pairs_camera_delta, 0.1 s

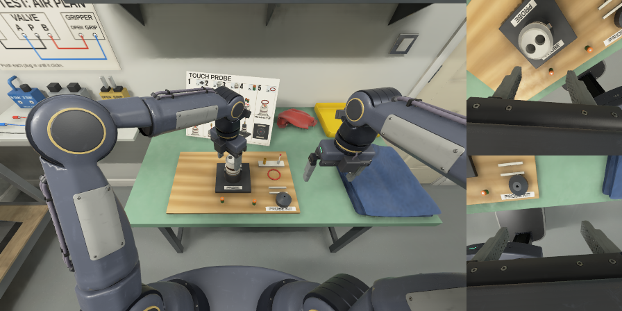R 261 57 533, 0 66 75, 100 0 0, 110. L -15 17 655, 0 66 75, 72 52 -46, 68. Base. Head 0 49. Camera 683, 0 -66 -76

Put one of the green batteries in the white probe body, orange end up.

R: position x=+0 y=+0 z=+0 rotation rx=+0.1 ry=+0.0 rz=+0.0 | L: position x=-16 y=+47 z=-9 rotation rx=+0.0 ry=-12.5 rz=-14.3 grip=-36 | base forward=+0 left=+0 turn_left=+0.0 | head pan=+0.1 tilt=+0.0
